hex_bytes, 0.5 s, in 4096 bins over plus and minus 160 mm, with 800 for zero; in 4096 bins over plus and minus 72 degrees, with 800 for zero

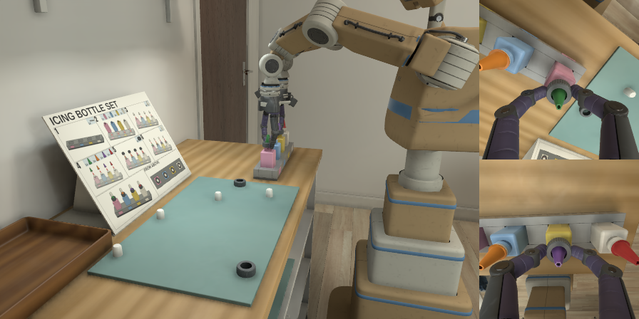R 137 312 1323, 0 100 0, 35 0 94, 28, tips 0 -23 146, 0 22 146. L 91 312 1153, 0 100 0, 29 0 -96, 28, tips 0 22 145, 0 -22 146. Base. Camera 425, 0 30 95, 100 0 0

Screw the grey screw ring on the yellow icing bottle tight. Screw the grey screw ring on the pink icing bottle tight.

7FC8048057FD800E38E5E8008008008008008008018088127FF800E9CE63800800800800800800800800800
